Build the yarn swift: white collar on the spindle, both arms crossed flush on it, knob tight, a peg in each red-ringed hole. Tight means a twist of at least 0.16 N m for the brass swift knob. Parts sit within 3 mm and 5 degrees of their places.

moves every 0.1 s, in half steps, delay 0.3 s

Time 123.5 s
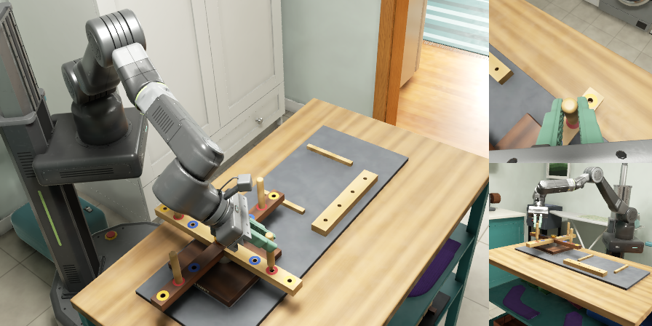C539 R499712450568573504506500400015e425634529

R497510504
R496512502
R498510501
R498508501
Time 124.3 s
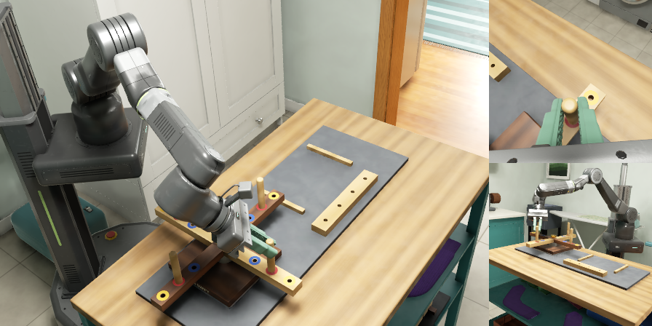C539 R499716450568573504506500400016e426636528

R498498501500500500523
hold
hold
R497498504
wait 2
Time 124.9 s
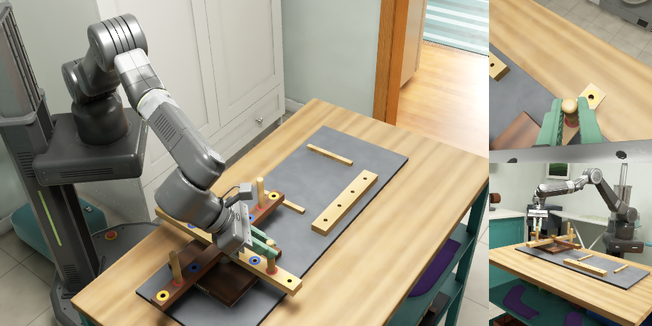C539 R499717450568573504506500400016e426636527

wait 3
R498478501
R496454502500500500532
R489426501
R479410502
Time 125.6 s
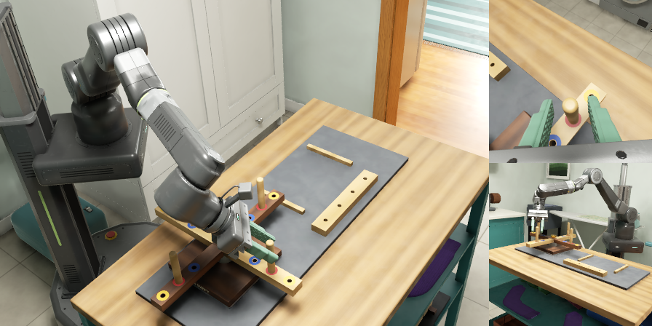C539 R499717450568573504506500400039e426636528

R462408500
R450418499
R454438499
R469460500
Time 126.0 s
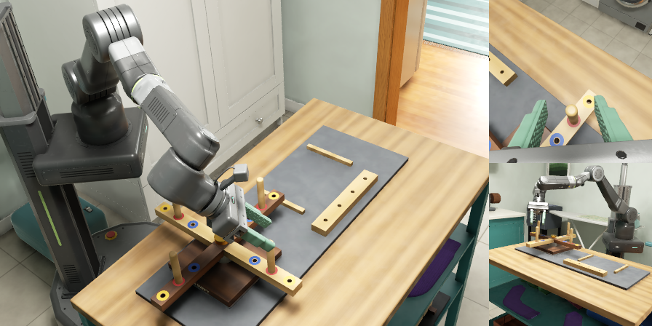C539 R497703450568573504506500400064e423631530

R485482501
R494492501
hold
hold
